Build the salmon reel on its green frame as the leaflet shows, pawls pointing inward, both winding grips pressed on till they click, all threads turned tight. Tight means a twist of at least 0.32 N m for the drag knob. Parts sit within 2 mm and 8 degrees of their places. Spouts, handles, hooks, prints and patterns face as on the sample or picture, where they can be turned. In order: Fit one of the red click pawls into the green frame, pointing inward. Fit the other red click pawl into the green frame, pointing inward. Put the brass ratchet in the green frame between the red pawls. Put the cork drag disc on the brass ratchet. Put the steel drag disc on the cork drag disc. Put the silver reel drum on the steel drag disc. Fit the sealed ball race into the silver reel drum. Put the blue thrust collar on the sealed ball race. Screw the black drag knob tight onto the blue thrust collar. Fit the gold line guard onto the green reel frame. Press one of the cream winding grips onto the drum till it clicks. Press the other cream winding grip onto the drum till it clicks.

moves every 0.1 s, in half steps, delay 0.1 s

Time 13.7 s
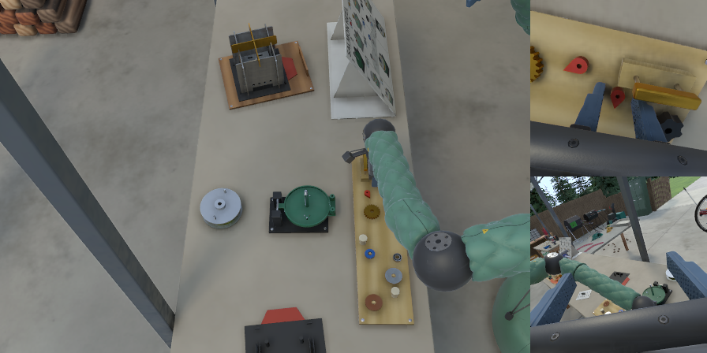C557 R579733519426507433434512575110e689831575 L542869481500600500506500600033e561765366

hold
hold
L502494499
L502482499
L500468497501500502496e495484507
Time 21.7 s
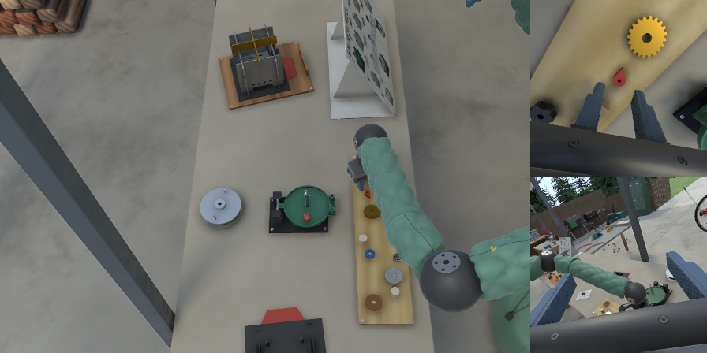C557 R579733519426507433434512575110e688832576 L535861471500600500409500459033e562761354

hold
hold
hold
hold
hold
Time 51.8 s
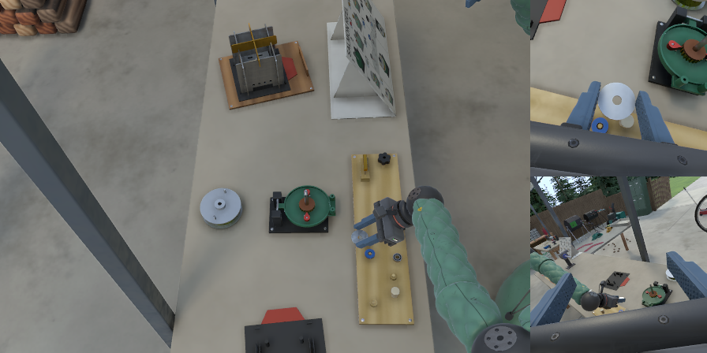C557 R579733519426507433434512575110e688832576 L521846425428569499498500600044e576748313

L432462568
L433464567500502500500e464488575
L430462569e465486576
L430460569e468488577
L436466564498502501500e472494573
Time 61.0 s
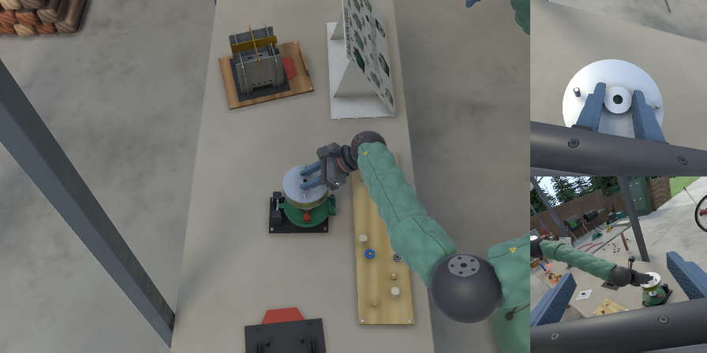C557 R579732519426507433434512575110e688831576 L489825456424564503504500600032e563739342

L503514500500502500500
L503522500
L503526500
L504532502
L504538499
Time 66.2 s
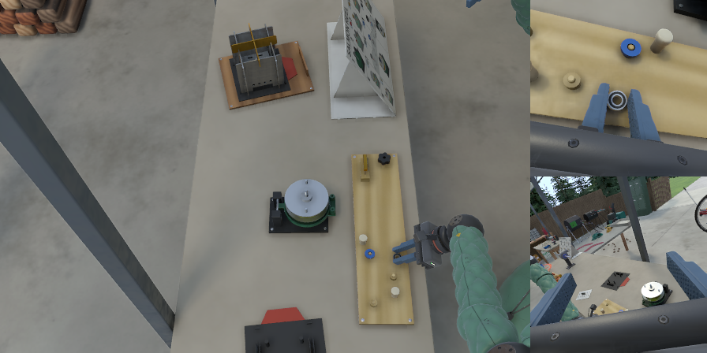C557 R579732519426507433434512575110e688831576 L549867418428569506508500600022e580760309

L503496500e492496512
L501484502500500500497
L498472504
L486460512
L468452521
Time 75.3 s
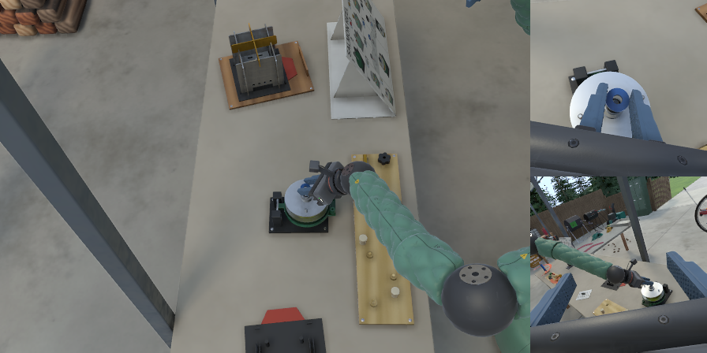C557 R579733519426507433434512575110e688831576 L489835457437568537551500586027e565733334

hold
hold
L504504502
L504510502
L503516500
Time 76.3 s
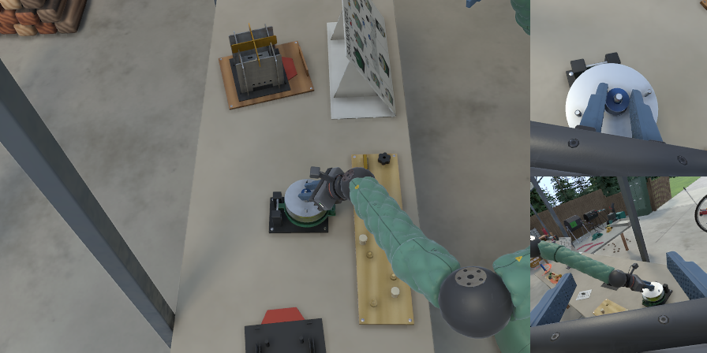C557 R579732519426507433434512575110e689831576 L489841457437568537550500586027e565738335

hold
L503496500500500500510
L503496500500500500509
hold
hold
L509492498
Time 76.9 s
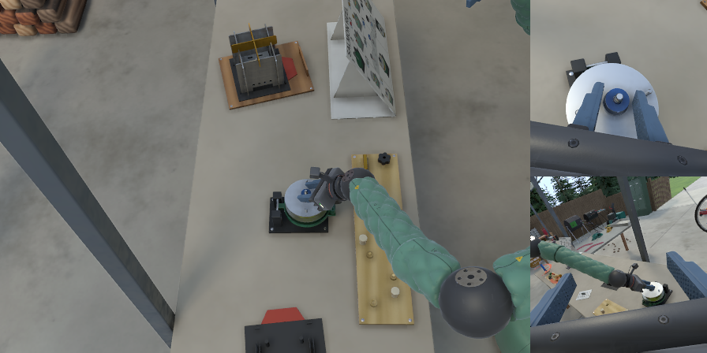C557 R579732519426507433434512575110e689831576 L489841457437568537550500586036e565738335

L516484494
L531478497
L549476506
L557484518498498494519
L556496526494494487500
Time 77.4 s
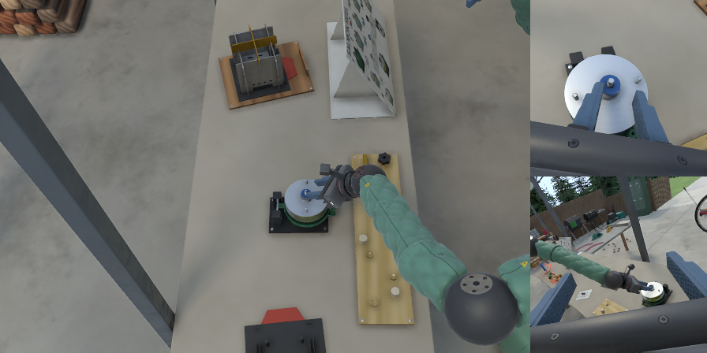C557 R579732519426507433434512575110e689831576 L497837457437568537550500586036e566736332

L555506535488492479500
L556514539485492473500
L561516548484490472500
L569522554486490470500e475484594
L578522562487490469500e475492607
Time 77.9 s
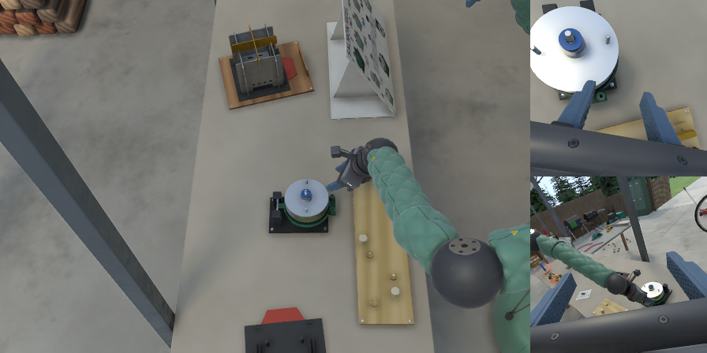C557 R579733519426507433434512575110e689831576 L512841467451584523543500590055e562730345

L581524565487490469500
L580524564487490469500
L580526561487490469500
L576522559487490469500
L569520554490488469500
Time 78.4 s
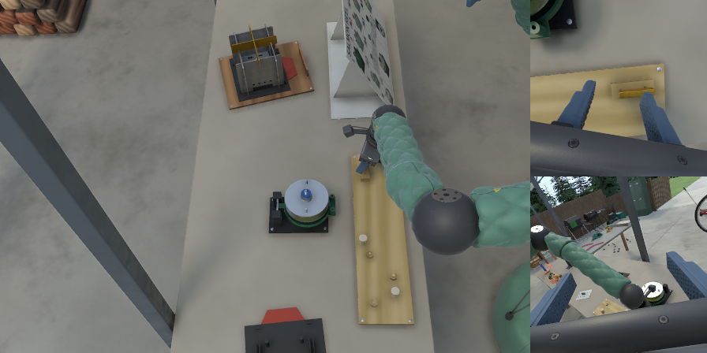C557 R579733519426507433434512575110e688831576 L534848485476597508534500594055e557730369

L564520551490490469500e497536574
L555516540491492471500e499538561
Re498500494 L545520535495494478500e501540551
L537530529
L525530518
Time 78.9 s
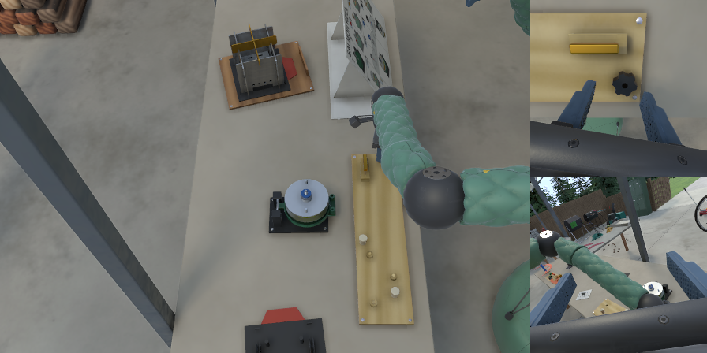C557 R579732520426507434434512575110e688832576 L548855497500600500527500596055e557737385

L512530505
L500516500
L500506497
hold
hold
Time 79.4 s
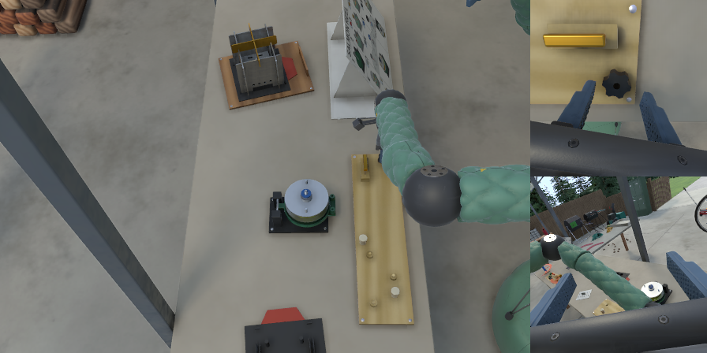C557 R579733520426507433434512575110e688831575 L551860499500600500527500596055e557742389

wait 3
L500496494
hold
L500498494
hold
hold
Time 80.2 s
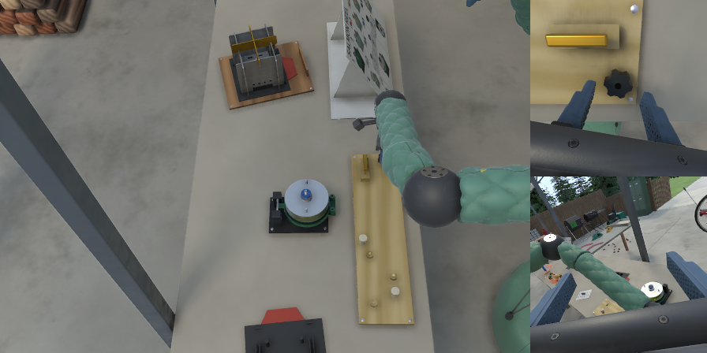C557 R579733520426507433434512575110e689831575 L551860499500600500527500596055e557742389

L502506499
L502518499
L500524497
L500522497e503522519
L500518497
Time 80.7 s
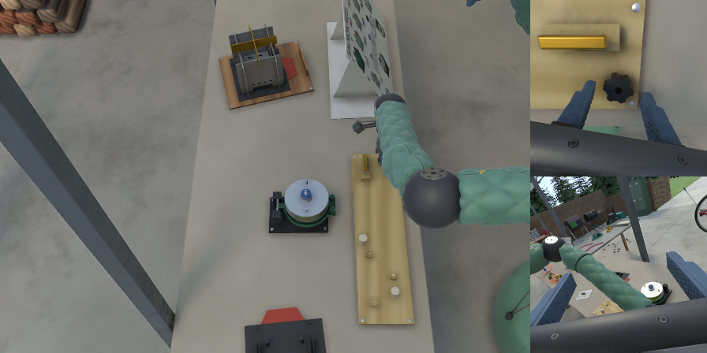C557 R579733520426507433434512575110e689832575 L551864499500600500527500596055e557744389

L502514499
L502508499
L502502499500500500478
hold
hold
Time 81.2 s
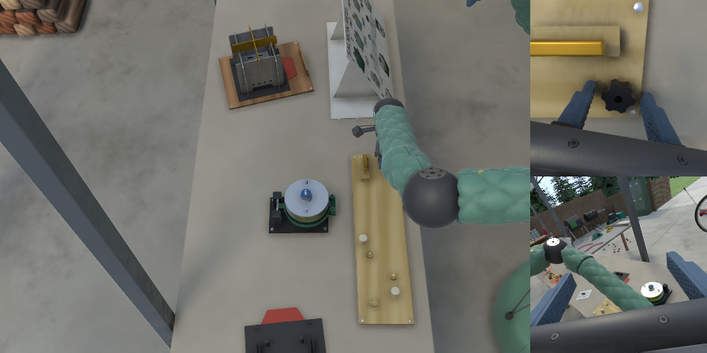C557 R579733520426507433434512575110e689831575 L550868499500600500527500596055e557746391

hold
L502494496
L502482496
L499468496500500500494
L494448492
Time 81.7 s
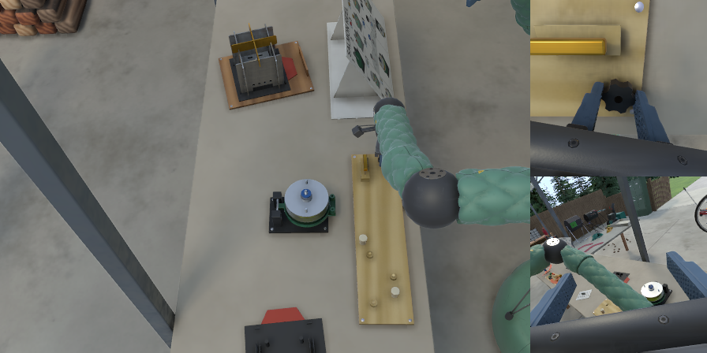C557 R579733520426507433434512575110e689831575 L550867498500600500527500596037e557745390

L484430484e497468481
L466420469500498500500e497462469
Re497500497 L455426459500490500500e499468462
L459444464500462500500e500480472
L468464472500432500500e500492484
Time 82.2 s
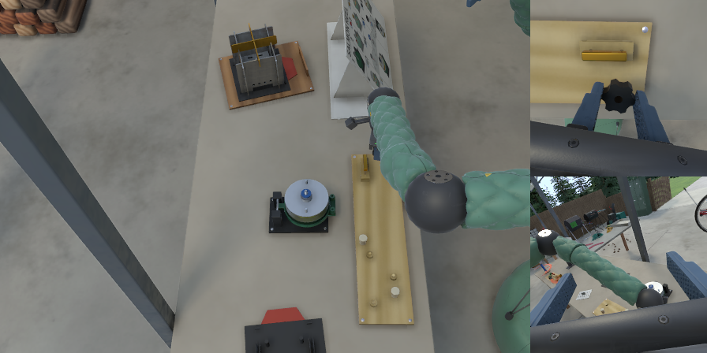C557 R579733520426507433434512575110e688832576 L544850493500600500524500597037e557735381

L479484478500416500500e500502494
L480484483500408500500e500500494
L483486483500406500500e500502497
L482484481500406500500e500500497
L480486480500408500500e500502497
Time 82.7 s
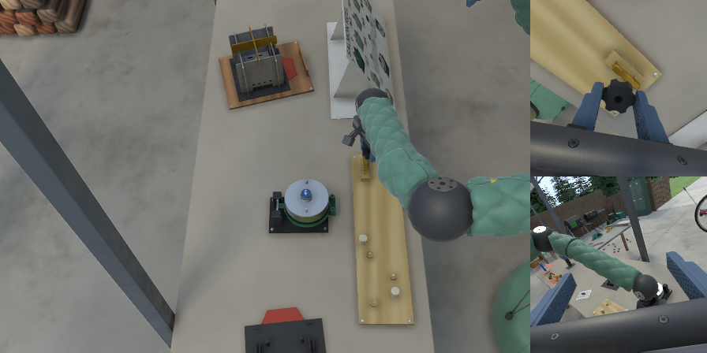C557 R579733520426507433434512575110e688832576 L536844487500600500448500585037e557731375

L478486480500404500500e500506494
L475486477500404500500e500504497
L474486475500404500500e500500497
L472484474500402500500e500502494
L471486472499404498500e500506494
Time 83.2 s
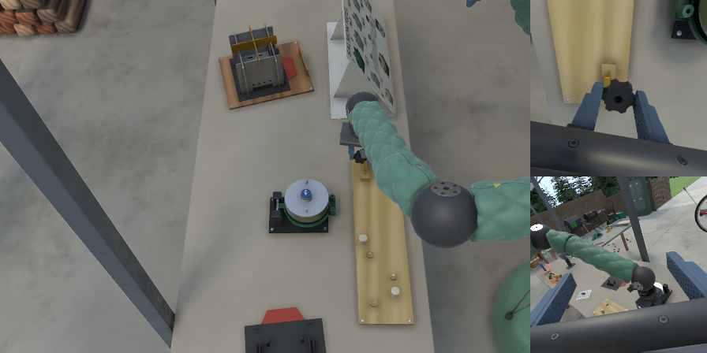C557 R579732519426507433434512575110e688832576 L529841482500600500401500512037e557728371

L468488472499406498500e500504497
L466486471498406501500e500500500
L466486469498406501500e500502497
L464486467500404500500e500506494
L464486467501404502500e500502497
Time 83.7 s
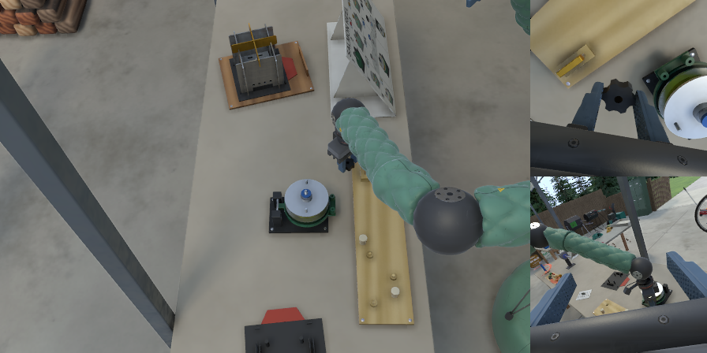C557 R579733519426507433434512575110e689831576 L520838474500600499430500429037e558726366

L464486467501404502500e500502497
L464484470500404500500e500500503
L463486468500404500500e498504507
L466486469500406500500e498504507
L466486469500406500500e498506507
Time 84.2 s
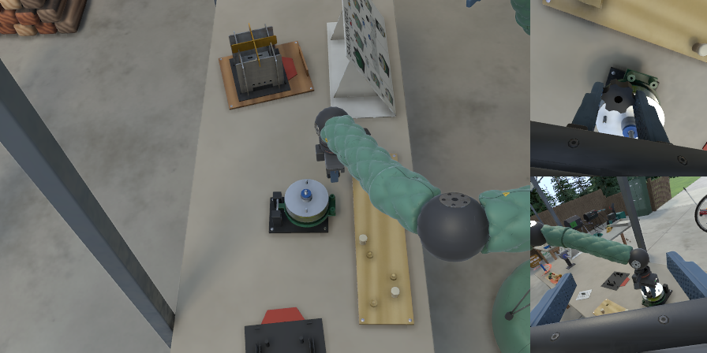C557 R579732519426507433434512575110e689831576 L509835466500600500514500401037e558723362

L464486467498404501500e498504510
L466486469498404501500e499502508
L471486475500408500500e499500511
L475490477500408500500e497504515
L479490481500408500500e495506519
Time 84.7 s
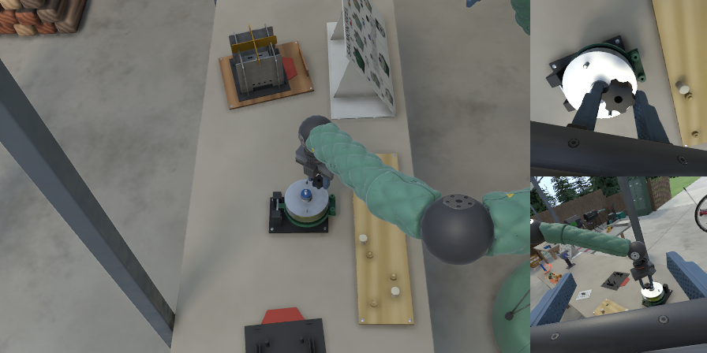C557 R579733519426507433434512575110e689831576 L500832458500600500586500449037e559719360

L481492484498414501500e497504521
L478494480498438501500e495510519
L472498474500464500500e494520515
L480508480501484502500e494524515
L496516493
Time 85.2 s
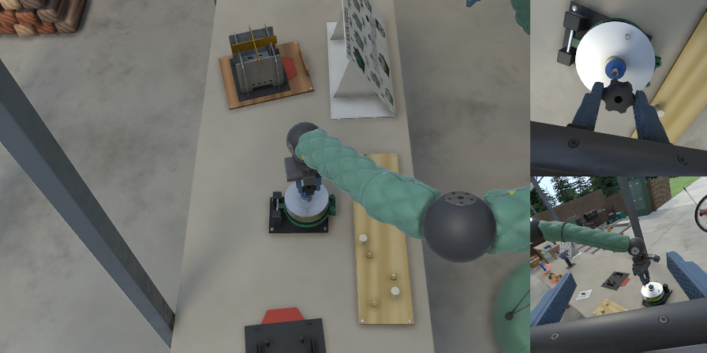C557 R579732519426507433434512575110e689831576 L492831452500600500599500512037e559718359

L502510499500500500500
L503500500
hold
hold
L503496500
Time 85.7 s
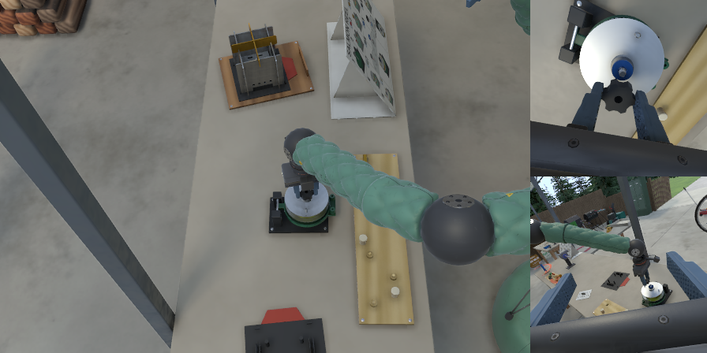C557 R579732519426507433434512575110e688832576 L491834451500600500599500514037e559719360

hold
L501496502
L503496503
hold
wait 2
L502498509
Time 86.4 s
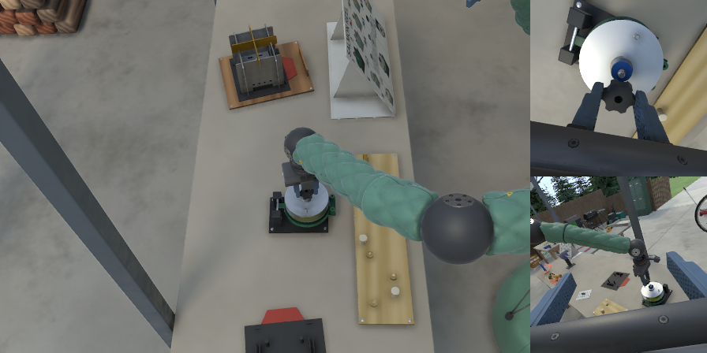C557 R579733519426507433434512575110e688832576 L491834451500600500599500514037e559719360

L500500518
L500500521
L500500518
L501502510
L503506503
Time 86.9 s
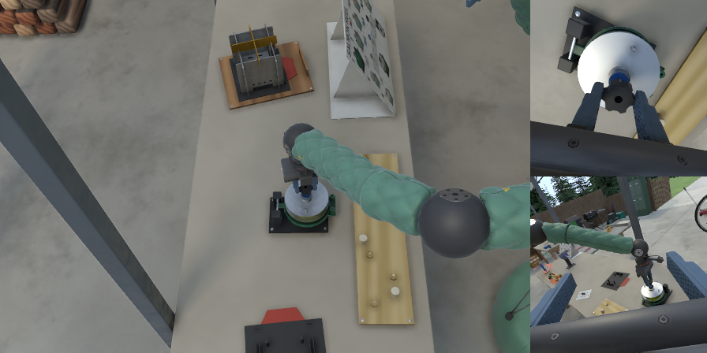C557 R579733519426507433434512575110e688832576 L491835456500600500599500514037e558721364

L503508500
L503508500
L502508499
L502506499
L503502500
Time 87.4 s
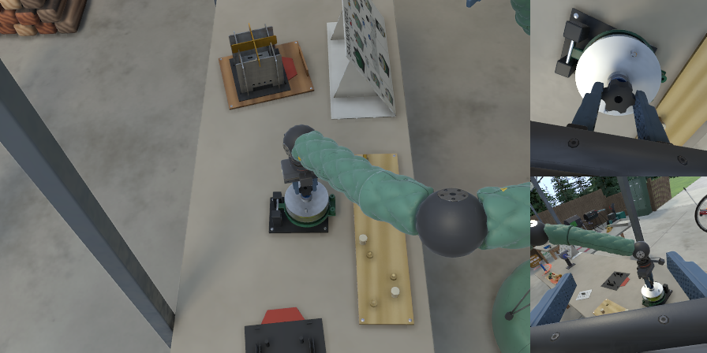C557 R579732519426507433434512575110e688832576 L491837456500600500599500514037e558723365

hold
hold
L503504500500544500490e497520518
L503504500500588500500
L503504500500604500500e498534507
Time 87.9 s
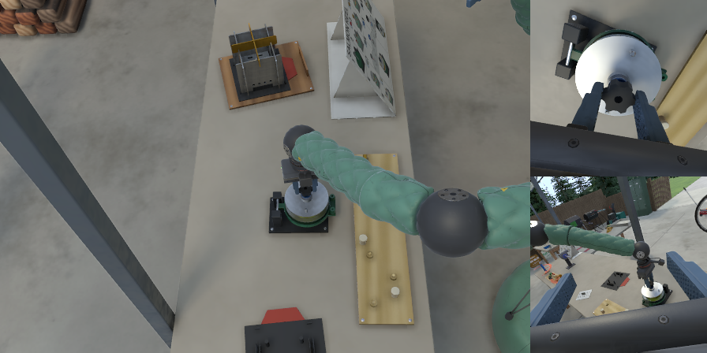C557 R579732519426507433434512575110e688832576 L491838456500600500600500501037e558723365

L503502500500606500500
L503502500500606500500e496534511
L503502500500608500500e498526513
L503502500500606500500
L503502500500606500500e496532514
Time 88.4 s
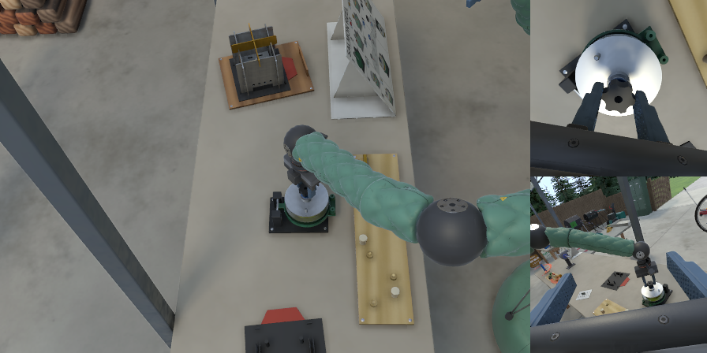C557 R579732519426507433434512575110e689831575 L491838456500600500556500417037e558727362

L501502502500606500500
L501502502500608500500e497526515
L501502502500608500500
L501502502500606500500e497526515
L501502502500608500500
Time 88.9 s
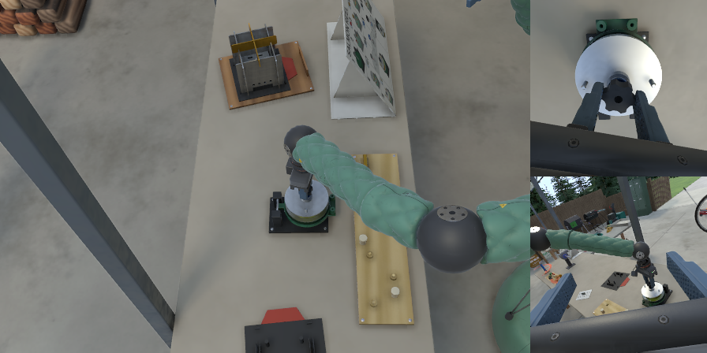C557 R579732519426507433434512575110e688832576 L491838456500600500461500408037e558730360

L501502502500608500500e496528517
L501502502500608500500e496524517
L501502502500606500500
L501502502500606500500e499522514
L503502503500608500500
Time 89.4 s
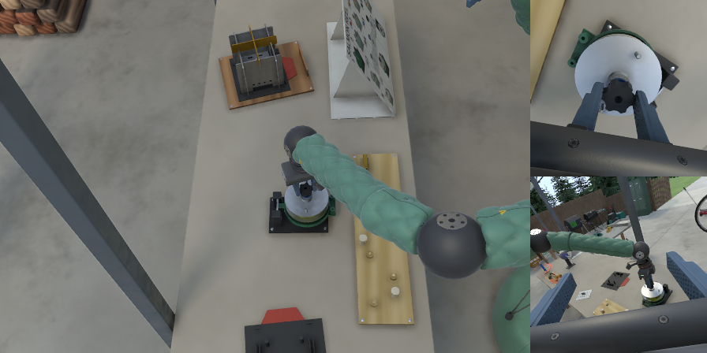C557 R579733519426507433434512575110e688832576 L491838456500600500401500483037e558733359

L503502503500610500500e497524518
L503502503500608500500
L503502503500608500500e499518517
L503502503500608500500
L503502503500608500500e499520517
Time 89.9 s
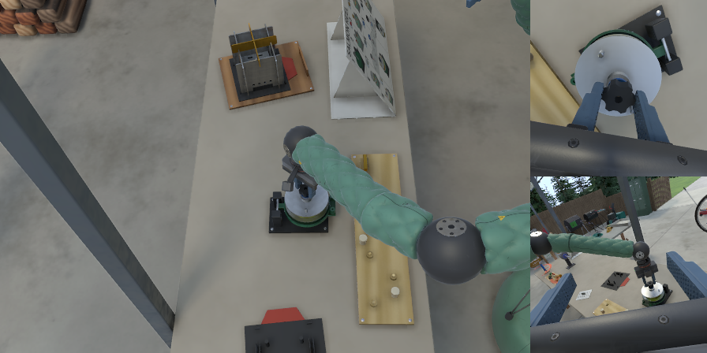C557 R579732519426507433434512575110e689831575 L491838456500600500426500567037e559735358

L504500502500608500500
L504500502500606500500e497520518
L504500502500608500500
L504500502500606500500e497518521
L504500502500598500500
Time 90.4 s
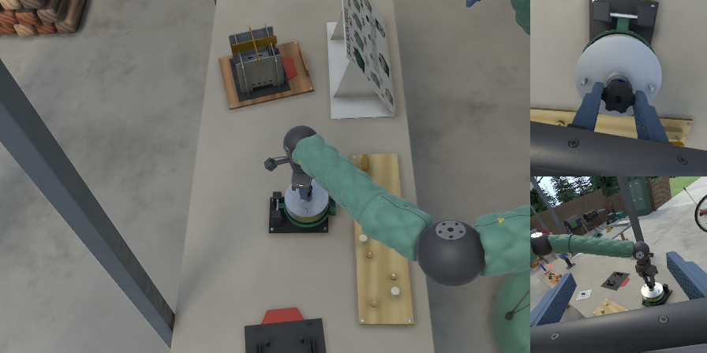C557 R579732519426507433434512575110e689831576 L491838456500600500528500596037e559737357

L504500502500562500500
hold
L503500500500504500500
hold
hold
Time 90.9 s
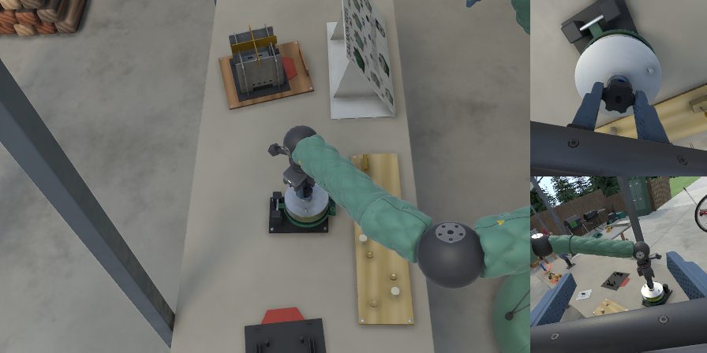C557 R579732519426507433434512575110e689831575 L491838456500600500568500573037e559738357

L503496500
hold
hold
hold
L503496500500500500511
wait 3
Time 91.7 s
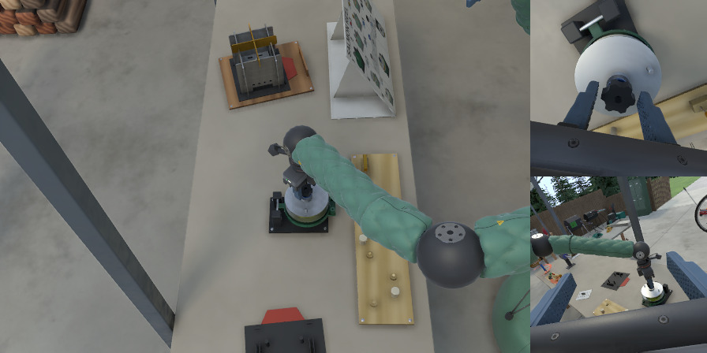C557 R579732519426507433434512575110e689831575 L491838456500600500568500573048e559738357

L503498500500498500500
L503498500500464500500
L504500499500420500500e497510521
L503500497500400500500
L502496499498394501500e497504524
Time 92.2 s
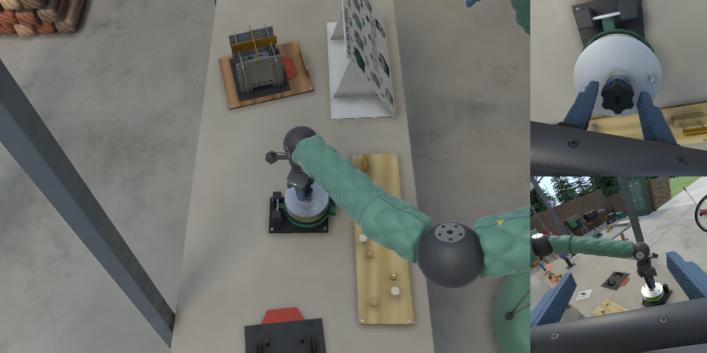C557 R579732519426507433434512575110e689831575 L491839456500600500535500594048e559738357

L503496500498392501500
L503496500500392500500e495508525
L504500499500392500500
L503496500500392500500e497502524
L503496500500392500500
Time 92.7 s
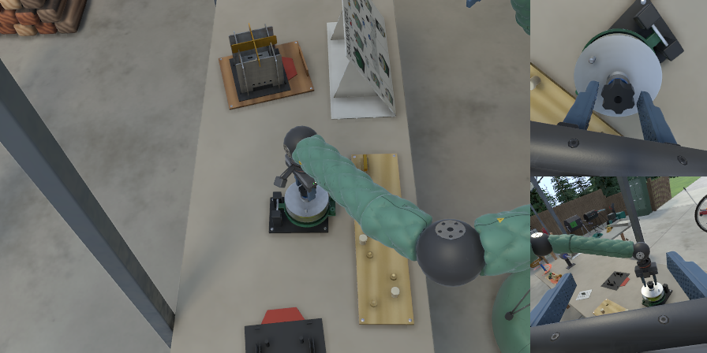C557 R579733519426507433434512575110e689831576 L491839456500600500439500579048e559737357

L502496499500392500500e497502524
L503498497500392500500
L503494500500394500500e495506525
L503496500500390500500
L503496500500392500500e495508525
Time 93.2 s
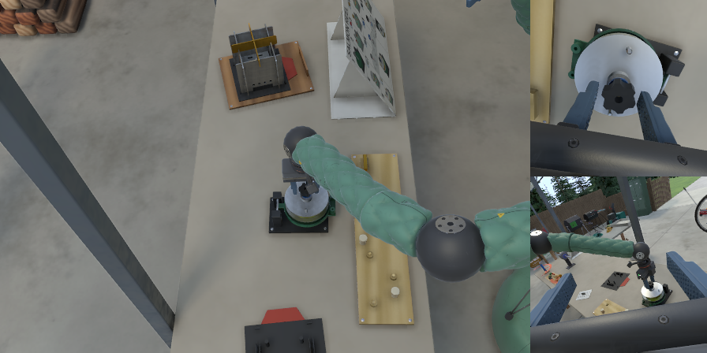C557 R579732519426507433434512575110e689831575 L491838456500600500400500490048e559734358

L503498497500392500500
L503494500500392500500e495500525
L503496500500394500500
L503496500500394500500e495506525
L504498499500394500500
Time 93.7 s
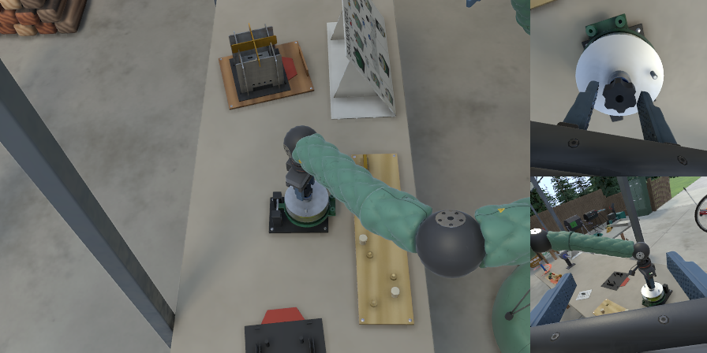C557 R579732519426507433434512575110e689831575 L491839456500600500457500410048e558732359

Re495500497 L503496500500394500500e495504528
L503498500500394500500
L501494502500392500500e496502527
L503496500500394500500
Re495500497 L503496500500394500500e496502529
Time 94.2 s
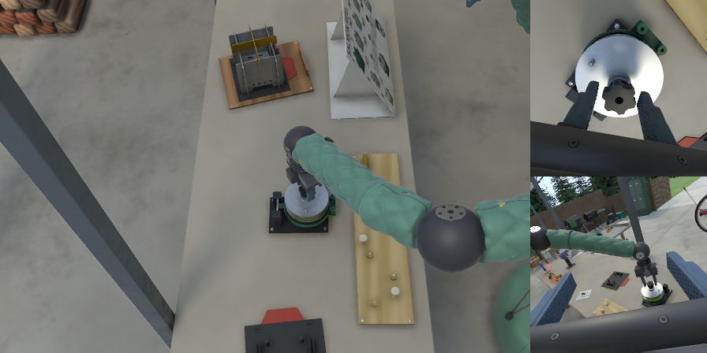C557 R579732519426507433434512575110e689831575 L491838456500600500554500416048e558729361

L503498497500394500500
L502494499500392500500e496502527
L502496499500392500500
L503496500500396500500e495504531
L502498499500430500500
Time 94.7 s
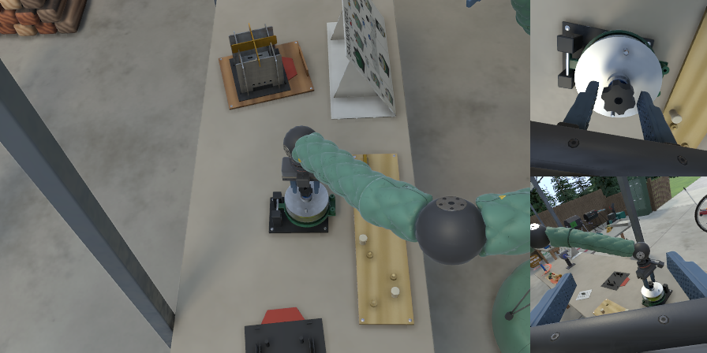C557 R579732519426507433434512575110e689831576 L491839456500600500600500501048e558726363

L503494500498472501500
hold
L503496500500500500460
L502498499500500500460
L502498499500502500460
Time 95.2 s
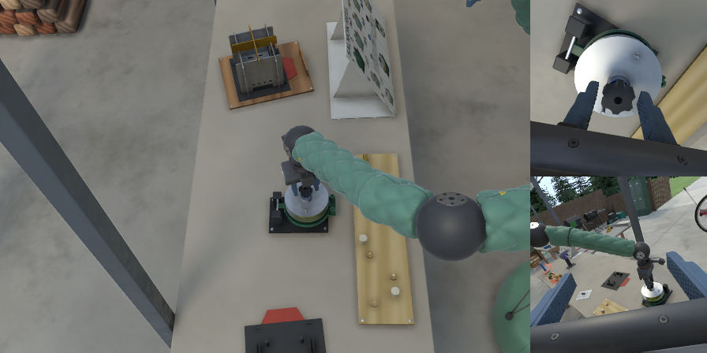C557 R579732519426507433434512575110e689831576 L491838456500600500597500523048e558725364

L503496500500502500461
hold
hold
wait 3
L503496500500544500500e497522515
L503496500500590500500e498526513
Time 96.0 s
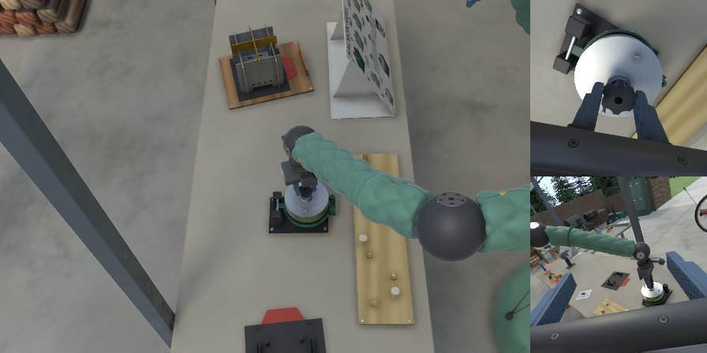C557 R579732519426507433434512575110e689831576 L491839456500600500598500518036e558725364

L503496500500606500500
L503496500500608500500e498532510
L502496499500606500500e496526517
L502496499500606500500
L502496499500606500500e498528513
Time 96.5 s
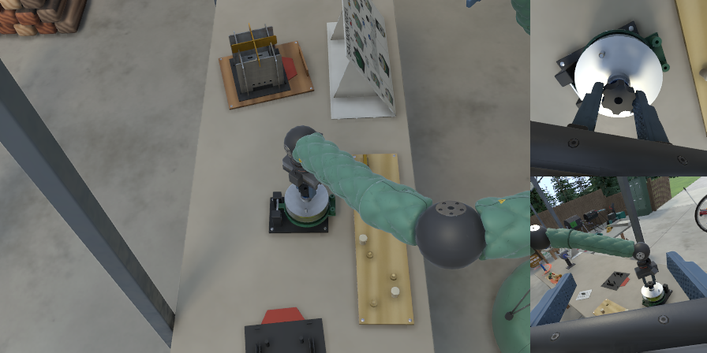C557 R579732519426507433434512575110e689831575 L491839456500600500568500427036e558728362

L500496500500606500500
L501496502500608500500e497526515
L501496502500606500500
L501496502500610500500e496524517
L501496502500608500500e495520519
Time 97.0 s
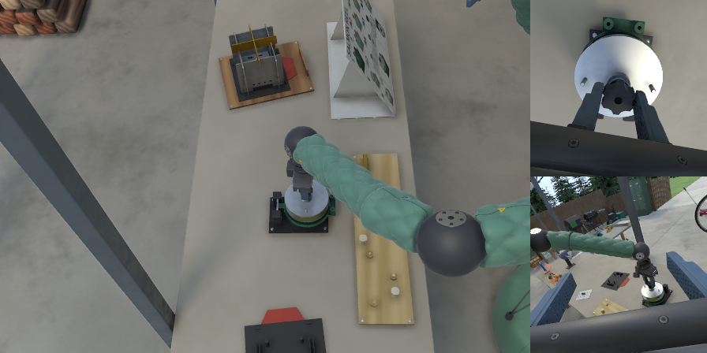C557 R579732519426507433434512575110e689831575 L491839456500600500474500404036e558732360

L501496502500606500500
L501496502500606500500e495526519
L501496502500606500500
L501496502500606500500e495520522
L501496502500606500500
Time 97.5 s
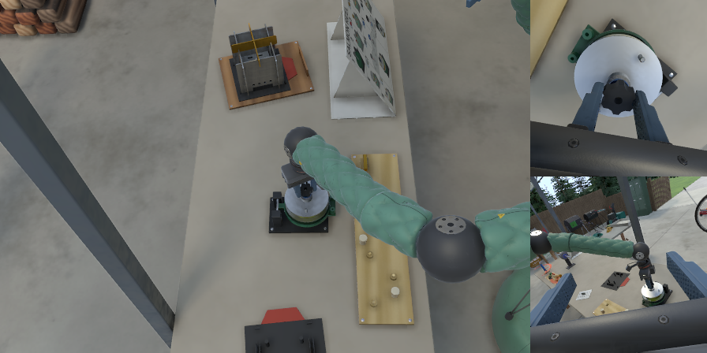C557 R579732519426507433434512575110e689831575 L491839456500600500404500472036e559734358

L503496503500606500500e497518521
L503496503500604500500
L503496503500608500500e497520521
L503496503500608500500
L503496503500608500500e497520521
